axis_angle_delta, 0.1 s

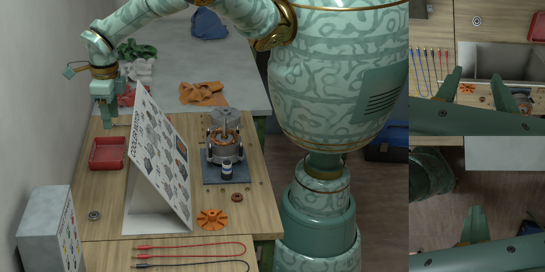R 427 -174 283, 0 1 -100, 96 -27 0, 0. L 148 631 321, 1 -1 -100, 78 -63 1, 48. Base. Camera -891 1007 946, 72 -45 -53, -54 -84 -1

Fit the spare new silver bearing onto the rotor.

right position: 0.0 0.0 0.0
left position: -0.4 0.5 0.1; rotation: 0.74 0.68 0.00 0.3
base: 0.0 0.0 0.0
